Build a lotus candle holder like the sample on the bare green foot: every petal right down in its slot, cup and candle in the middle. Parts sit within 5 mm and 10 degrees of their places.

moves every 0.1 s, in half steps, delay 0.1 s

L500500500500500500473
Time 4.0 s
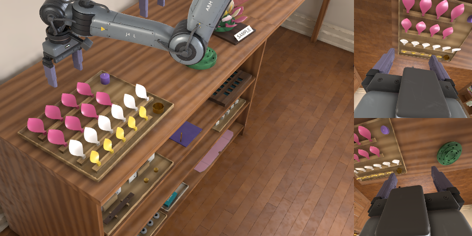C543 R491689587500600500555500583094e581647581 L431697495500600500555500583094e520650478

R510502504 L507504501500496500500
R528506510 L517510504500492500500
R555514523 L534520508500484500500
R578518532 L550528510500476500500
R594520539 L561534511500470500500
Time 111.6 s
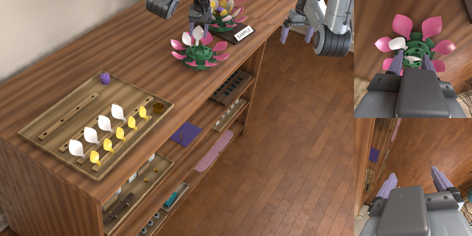C543 R636727610500600500599500515094e631668519 L542744641500600505599501486050e502666568

L531520543501516497500
L516522524
L505520507502502499500
L499512498
hold
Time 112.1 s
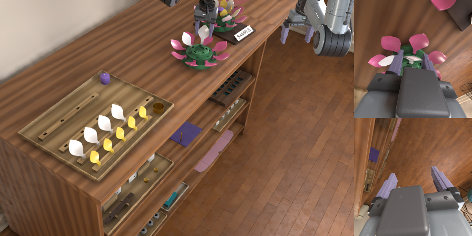C543 R636727609500600500599500515094e631668519 L546749647501600506598500479050e505662576

hold
L500500500
L500502500
L500504500
L497508499
L497508499
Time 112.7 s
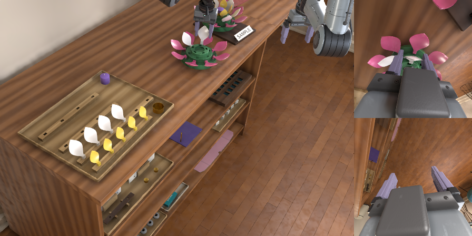C543 R636727610500600500599500515094e631668519 L546750647501600506598500479050e505662576

L499508498
L500508500496500502500
L501512502494500502500
L501512502494500502500
L500510500494500502500
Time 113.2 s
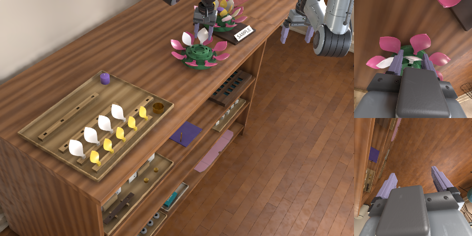C543 R636727610500600500599500515094e631668519 L546753647500600503598500479050e507660578

L500510500
L500508500
hold
hold
L500500500500500500511
hold
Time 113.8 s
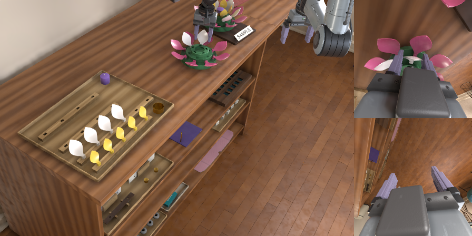C543 R636727610500600500599500515094e631668519 L546755647500600501598501479050e508659580

hold
hold
hold
hold
L500498500
L500482500
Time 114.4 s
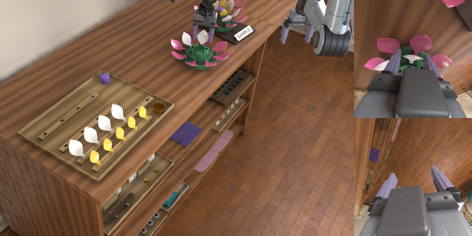C543 R636727610500600500599500515094e631668519 L546754647500600501598501479061e508659580

L498464494499498498500
L479456465499490498500
L454458432498482501500
L435472406496474502500
L429486397496470502500
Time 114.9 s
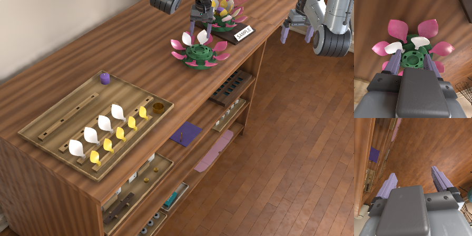C543 R636727610500600500599500515094e631668519 L538744634500600500600500492061e502668562

L428498394496470502500e481532387
L428502394496470500500
L428506394497470499500e498514380
L429508391498470501500e497504373
L429510391496470502500e491494385
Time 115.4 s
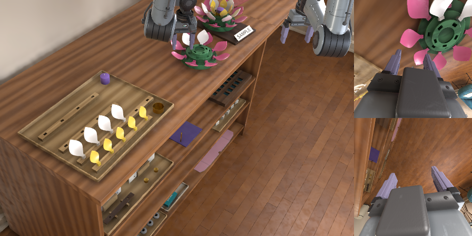C543 R636727610500600500599500515094e631668519 L518744605501600498598500520061e499674529

L428510394496470500500e480484396
L428510396497470499500e473476399
L430510395497470499500e469470398
L430508395497470499500e470462402
L431504397497470499500e472454406
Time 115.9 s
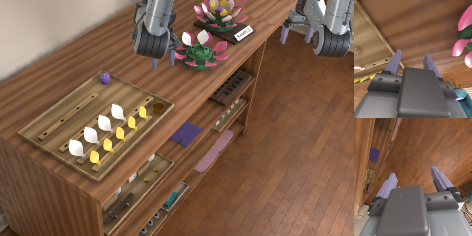C543 R636727610500600500599500515094e631668519 L499746576503600496588500547061e492666501

L431502397497470499500
L431500397497470499500
L431502397497470499500
L431502397497470499500
L431502397497472499500
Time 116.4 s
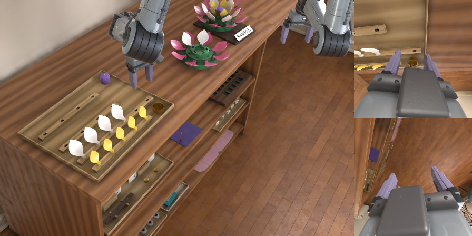C543 R636727610500600500599500515094e631668519 L480747547506600495571500571061e489652479

L432502398500472500500
L441502410500474500500
L452504427499478498500
L467508451499486498500
L480508472498492501500
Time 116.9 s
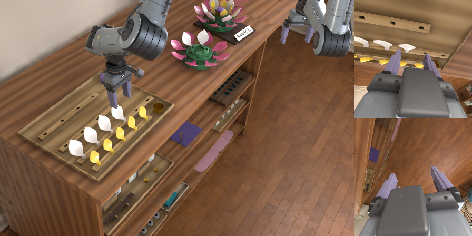C543 R636727610500600500599500515094e631668519 L466748525508600496554499584061e491642468

L492506486
hold
L500500500500500500500
hold
L500502500
L501514502
L499528503
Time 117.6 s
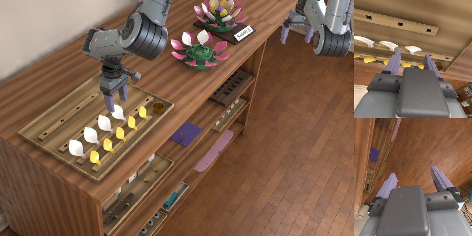C543 R636727610500600500599500515094e631668519 L464749523508600495553500585061e491642468

L499540503
L500546500
L500536500
L500522500
L498510501
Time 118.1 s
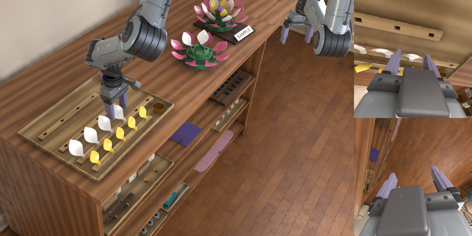C543 R636727610500600500599500515094e631668519 L464759523508600495553500585061e490646472

hold
hold
L500500500500500500480
hold
hold
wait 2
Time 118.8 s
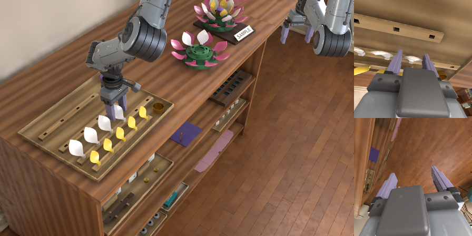C543 R636727610500600500599500515094e631668519 L464760523508600495553500585050e490646472

hold
L500496500
L500482500
L504466505500498500500
L519454529500492500500
L535448559501486502500
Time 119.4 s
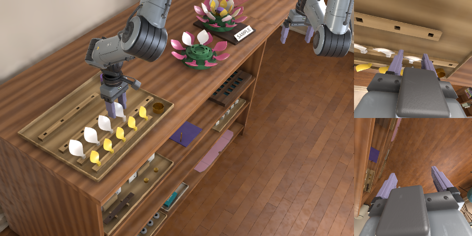C543 R636727609500600500599500515094e631668519 L465755524507600495551500586050e492645471

L550458583502480504500
L557474595502476504500e527542534
L561484600502474504500
L562488602502474504500
L562490602502476504500
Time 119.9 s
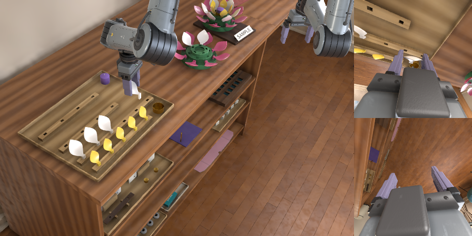C543 R636727610500600500599500515094e631668519 L479746548505600498532500595050e501656480

L562492602502476504500
L562494602502474504500
L562496602502474504500
L562498602502476504500
L561498600502476504500
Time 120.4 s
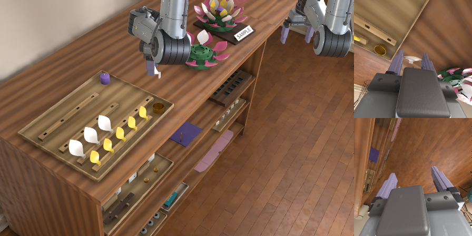C543 R636727610500600500599500515094e631668519 L496744577501600500508500600050e507667498

L561498600500474504500
L561498600500474504500
L561500600502476504500
L558502597502476504500
L552502589500478504500
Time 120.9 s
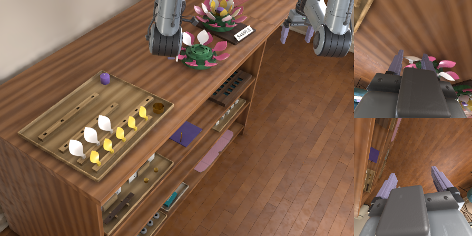C543 R636727610500600500599500515094e631668519 L513744605497600499484500599050e504673521

L548504578500480504500
L539510562501484502500
L530514546501490502500
L516518524501494502500
L503518507
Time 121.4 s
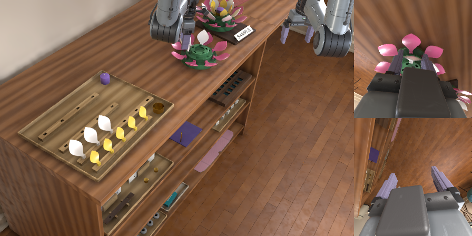C543 R636727610500600500599500515094e631668519 L524747622494600498470500595050e504674539

L499512498
Le495500504
L500500500
hold
hold
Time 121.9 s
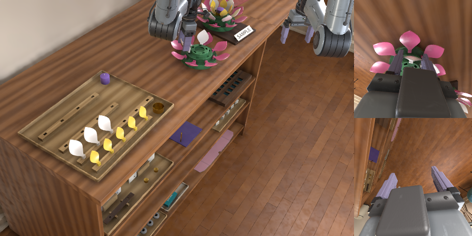C543 R636727610500600500599500515094e631668519 L523749623494600498469500595050e503674539

hold
hold
L502504499
L504508500
L503508501
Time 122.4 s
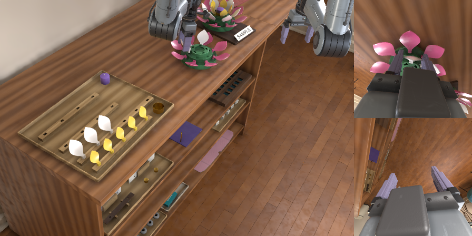C543 R636727610500600500599500515094e631668519 L524750622494600498469500595050e503674540

L500508500501500497500
L500510500502500495500
L499512498501500493500
L500512500501500493500
L500512500
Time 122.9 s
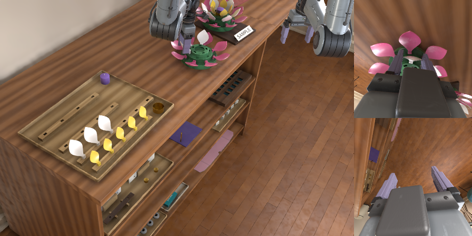C543 R636727610500600500599500515094e631668519 L524753622499600499469500595050e505674539

L500510500501500497500
L500508500
hold
L502502499
hold
hold
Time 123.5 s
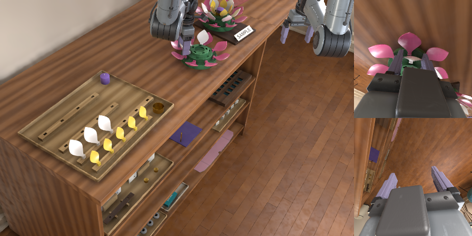C543 R636727610500600500599500515094e631668519 L524754622500600500469500595050e505674539

L502502499500500500511
hold
hold
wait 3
L498490501
L498474501
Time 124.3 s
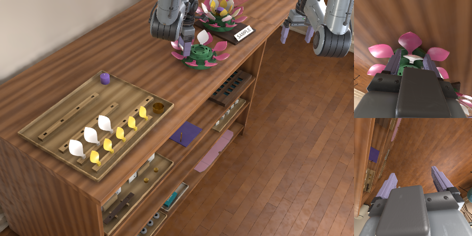C543 R636727610500600500599500515094e631668519 L524754622500600500469500595061e505674539

L494454492500502500500
L486436478500504500500
L470444450500510500500
L452472420499518498500
L440496402499522498500
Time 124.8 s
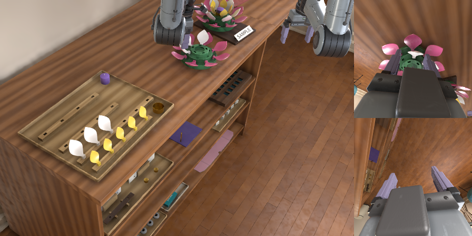C543 R636727610500600500599500515094e631668519 L519741615500600501475499597061e508674524

L437506396499522498500
L438510398499522498500e508480414
L439512400499522498500e507478423
L437512401499522498500e509476429
L436512399499522498500e514474436
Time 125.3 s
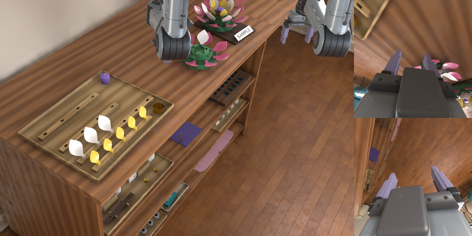C543 R636727610500600500599500515094e631668519 L502743587502600500496500600061e511668501

L438508398499522498500e513472443
L438504398499522498500e506472448
L439502400499522498500e495472452
L438502398498522496500e482470451
L436500399498522496500
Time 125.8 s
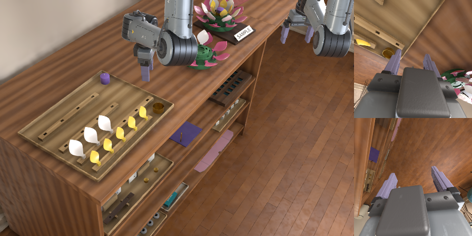C543 R636727610500600500599500515094e631668519 L486745558505600499517500599061e511660485

L436502399499522498500
L439502400499522498500
L438502398499522498500
L439504400499522498500
L439506400499522498500
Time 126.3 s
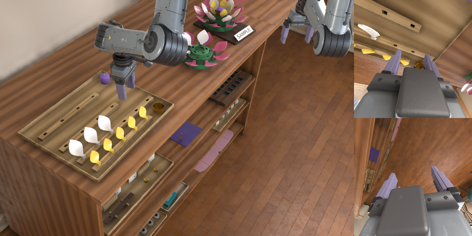C543 R636727610500600500599500515094e631668519 L468745530507600498538500593061e501647471

L443506409497520499500
L451508423497516499500
L466510445499512498500
L479512465500508500500
L490510482
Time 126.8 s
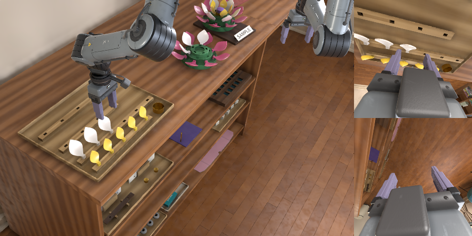C543 R636727609500600500599500515094e631668519 L456747509508600496552500585061e495640466

L497506493
hold
hold
hold
L501514502
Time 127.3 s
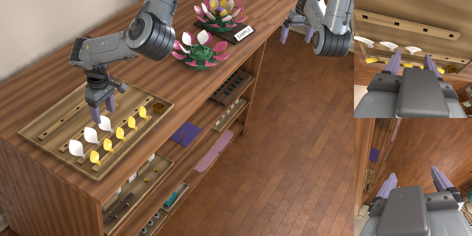C543 R636727610500600500599500515094e631668519 L455749508507600495553500585061e495640466

L501530502
L501542502
L500546500
L500536500
L500522500
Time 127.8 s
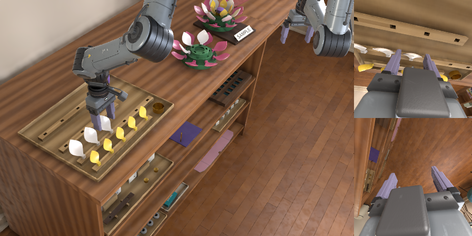C543 R636727610500600500599500515094e631668519 L455759508508600495553500585061e494644469

hold
L500502500
hold
hold
L500500500499500498480
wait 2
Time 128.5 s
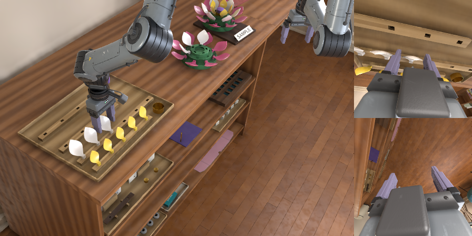C543 R636727610500600500599500515094e631668519 L455760508508600495553500585061e494645470

hold
hold
hold
L500490500
L500472500
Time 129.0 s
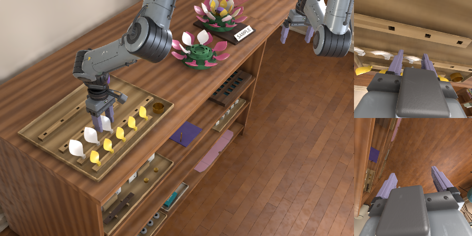C543 R636727610500600500599500515094e631668519 L455760508508600495553500585050e494645470

L513454516501508502500
L537444543501522502500
L559450569501536502500
L570464584501544502500
L577474591503548501500
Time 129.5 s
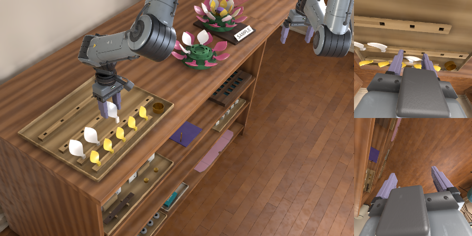C543 R636727610500600500599500515094e631668519 L464747519505600494568501573050e496641466

L580482594503550501500
L579486595503550501500
L579488595504548500500
L580490594504548500500
L581494596502550499500
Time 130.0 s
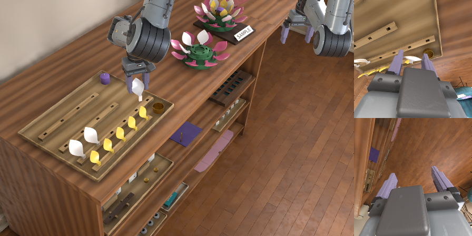C543 R636727610500600500599500515094e631668519 L485743545501600496594500534050e492649475

L581494596502550499500
L579496597504550498500
L580496594504550498500
L580496594504548498500
L583498595504548498500
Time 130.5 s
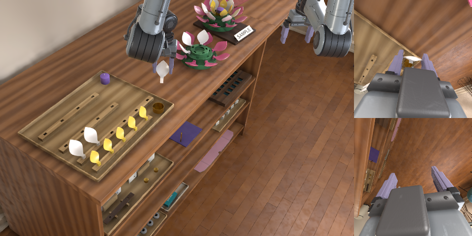C543 R636727610500600500599500515094e631668519 L508741572500600498599500486050e492665497

L583500595504550498500
L581498596504550498500
L581498596504550498500
L583500595503548497500
L580500594503548497500
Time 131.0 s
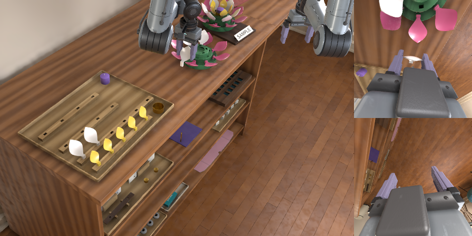C543 R636727610500600500599500515094e631668519 L530741598501600501582500442050e499673527

L580500594503550497500
L580504594503550497500
L578506589501546497500
L571510581501542497500
L560516566503534497500
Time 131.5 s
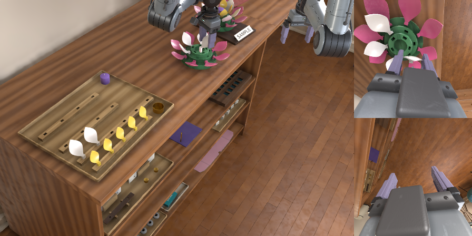C543 R636727610500600500599500515094e631668519 L552743624504600501547500412050e505669560

L543522551503526497500
L528526532501516497500
L512524514499506498500
L503518501
L499510498502500499500
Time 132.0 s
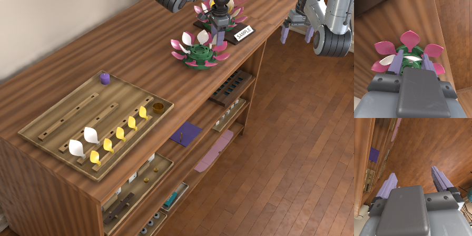C543 R636727610500600500599500515094e631668519 L560749634506600501531499405050e508664572

hold
L500500500500500500500
hold
hold
L499502498
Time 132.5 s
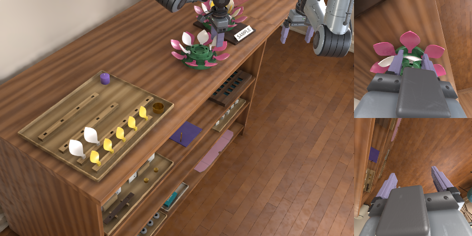C543 R636727610500600500599500515094e631668519 L560749634506600502531500405050e508664571

L497506499
L497508499
L500508500
L500508500499500503500
L497512499497500508500
